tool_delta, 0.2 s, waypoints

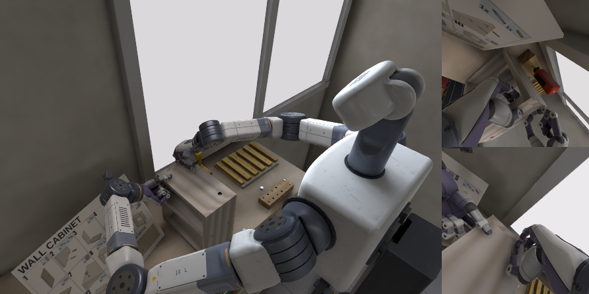R -102 775 815, 0 100 1, -81 0 59, 9, tips 19 30 107, 19 63 108, 6 45 63, -10 43 56, -22 42 51. L -156 782 750, 72 -6 69, -4 -100 -4, 10, tips 15 -32 124, 25 -58 124, 6 -58 125, -10 -43 56, -22 -42 51. Base. Camera 1031, 2 64 77, 100 -4 0

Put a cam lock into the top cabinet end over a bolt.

R500502493500500500499t500501500i500501500m500499503r500499501l501499501 L500491498501500499490t500463482i498510496m499510495r500501501l500500500 B500500500
